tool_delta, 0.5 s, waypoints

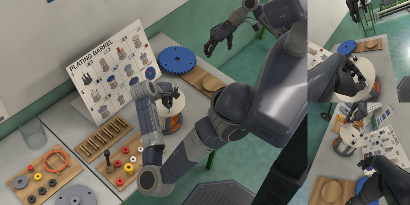R 301 1101 1156, -1 100 0, -91 -1 -41, 92, tips 15 -6 125, 24 100 125, 6 100 125, -10 40 66, -22 39 60. L 85 1139 896, 26 97 -2, -30 6 -95, 4, tips 15 -34 124, 15 -61 125, 7 -45 63, -10 -43 56, -22 -42 51. Base. Camera 1331, 2 78 62, 100 -2 0

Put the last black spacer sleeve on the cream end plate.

R500500500500500500499t500500500i500500500m500500500r500500500l501500500 L499501504500500500496t501492498i501508498m500500500r500500500l500500500 B500500500
